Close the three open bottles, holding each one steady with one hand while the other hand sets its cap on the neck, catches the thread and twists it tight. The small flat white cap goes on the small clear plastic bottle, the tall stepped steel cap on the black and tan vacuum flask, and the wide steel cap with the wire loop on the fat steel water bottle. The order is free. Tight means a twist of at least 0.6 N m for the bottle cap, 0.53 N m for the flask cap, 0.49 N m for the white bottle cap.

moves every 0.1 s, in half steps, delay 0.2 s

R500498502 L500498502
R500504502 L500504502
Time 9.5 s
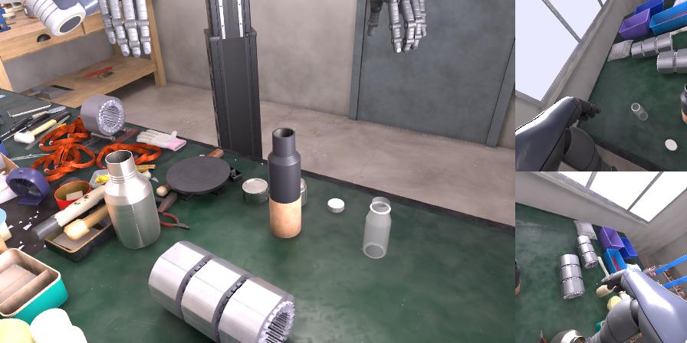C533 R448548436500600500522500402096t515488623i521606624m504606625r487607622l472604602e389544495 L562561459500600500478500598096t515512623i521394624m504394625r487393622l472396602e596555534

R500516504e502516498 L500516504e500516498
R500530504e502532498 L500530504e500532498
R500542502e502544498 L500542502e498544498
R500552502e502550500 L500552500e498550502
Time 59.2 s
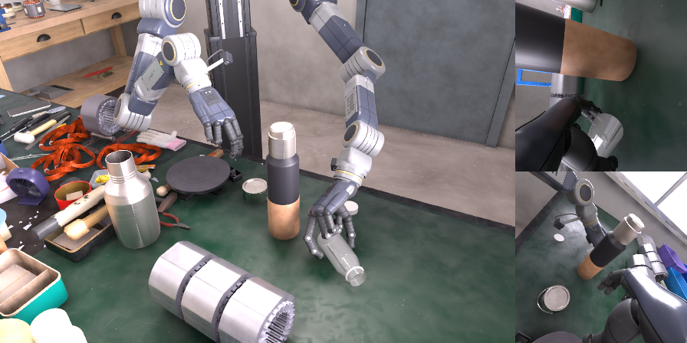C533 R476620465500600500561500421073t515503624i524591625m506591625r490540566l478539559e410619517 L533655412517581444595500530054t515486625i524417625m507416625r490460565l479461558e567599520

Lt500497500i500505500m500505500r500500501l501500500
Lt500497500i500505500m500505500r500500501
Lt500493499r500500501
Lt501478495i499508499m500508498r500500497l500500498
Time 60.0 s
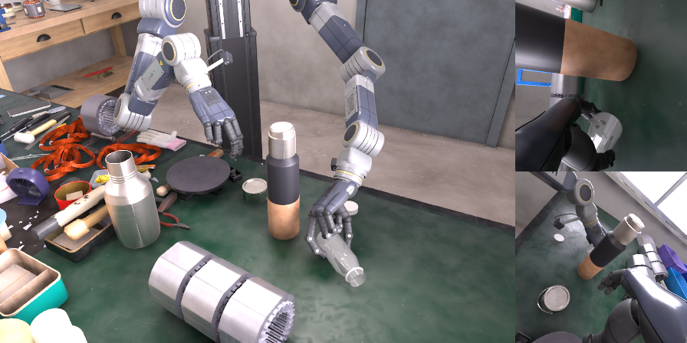C533 R476620465500600500561500421073t515503624i524591625m506591625r490540566l478539559e410619517 L533655412517581444595500530041t516478624i523423625m506421625r490460563l479461557e567599520

Lt502470491m500516496l501499498
L500494502t502474493i499513498m500514497r500500497l500500498
L506476504t501476494i499511498m500512497l500500498
L514456510500496500500t501478495i499510499m500511498r500499497l500500498
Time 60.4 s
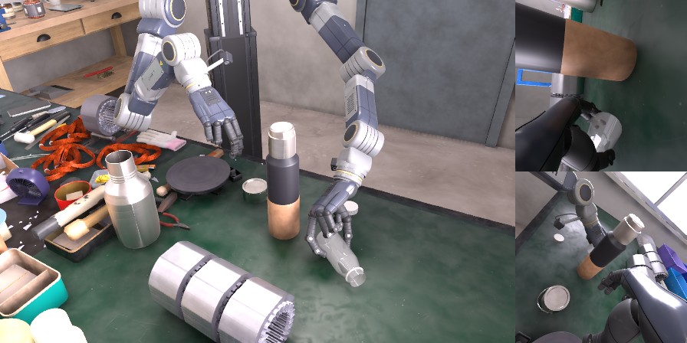C533 R476620465500600500561500421073t515503624i524591625m506591625r490540566l478539559e410619517 L533655412517581444595500530041t516479624i524424625m506422625r490460560l479460555e567598520

L526458526500486500500t501480496i499509499m500510498l500499498
L533470547502474500500t501481496i499508499
L535482563502464500500t500482496m500510498r499499499l500499499e561506551
L529490570500460500500t500483496i499508499m500509498l500499499
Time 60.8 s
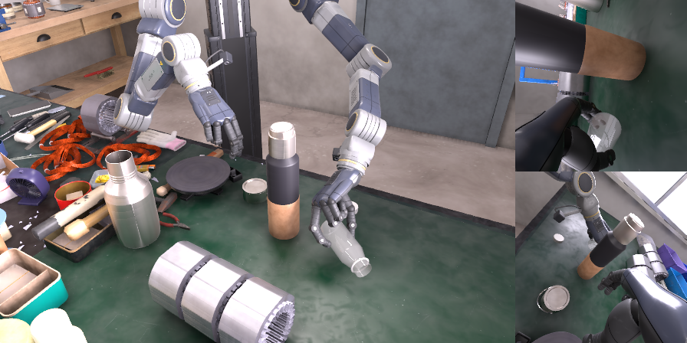C533 R476620465500600500561500421073t515503624i524591625m506591625r490540566l478539559e410619517 L536648414520581445594500534042t516479624i524423625m506421625r491459557l479460553e574598523

L515494576500460500500r499499499
L499494582500458500500t501482496m500510498r500499499
L483496590500458500500t501481495r500498499
L472498594500458500500
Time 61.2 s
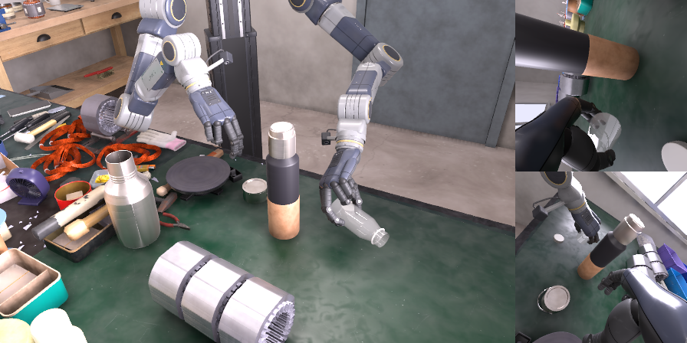C533 R476620465500600500561500421073t515503624i524591625m506591625r490540566l478539559e410619517 L543646429535581453581500559042t515479624i523423625m506421625r490458556l478458551e584602535

L466500593502456498500t501480495i499509498m500511497r500499500
L463500591502456498500t501479495i499510498
L451504577500458500500t501477494i499511498m500512497
L441508561502460500500t501476494
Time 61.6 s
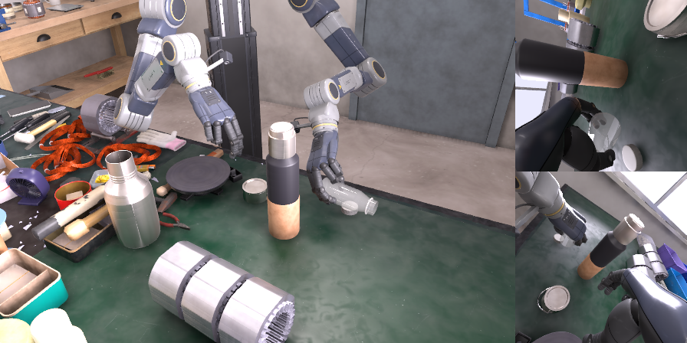C533 R476620465500600500561500421073t515503624i524591625m506591625r490540566l478539559e410619517 L538645452549581467555501584042t516479624i523423625m506421625r490457556l478458551e573620550

L435510545502464498500m500513497
L437512531502468498500e453496453
L452520521502476498500
L468526513500484498500
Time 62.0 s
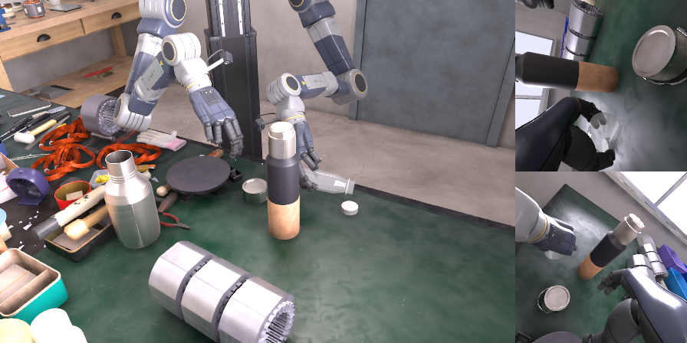C533 R476620465500600500561500421073t515503624i524591625m506591625r490540566l478539559e410619517 L525647464556581482529501596041t515479624i524424625m507422625r490457556l478458551e562623545

L484532508
L496534504
L500522502t501477494m500512497
L500508502
